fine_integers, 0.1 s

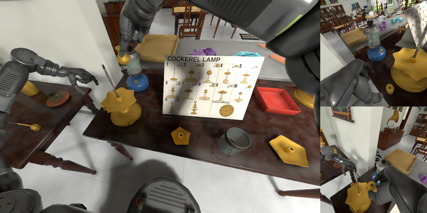R 482 214 355, -23 44 -87, 89 45 -1, 8, tips 15 31 124, 15 64 126, 6 45 63, -10 43 56, -22 42 51. L 509 482 140, -14 -38 -91, -94 34 0, 43, tips 15 -7 124, 15 -87 125, 6 -43 74, -10 -41 66, -22 -39 60. Base. Camera 169 21 500, 61 16 -78, 21 -98 -4
48152,21401,35537,-14079,-22758,-3647,810,1492,3120,12387,1528,6398,12562,612,4463,6278,-1046,4292,5584,-2184,4168,5095,50872,48193,13972,15981,-22712,3380,4310,1520,-680,12426,1508,-8652,12525,626,-4327,7435,-1002,-4058,6644,-2159,-3881,5977,0,0,0

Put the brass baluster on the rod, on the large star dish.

47858,26866,36309,-12404,-23537,-3339,0,1705,4707,11895,1800,4744,12025,608,4449,6311,-1062,4261,5586,-2115,4093,5124,50835,48219,14009,15982,-22713,3400,4346,1516,-690,12428,1551,-8617,12527,627,-4328,7446,-1004,-4064,6650,-2136,-3876,5980,0,3,3
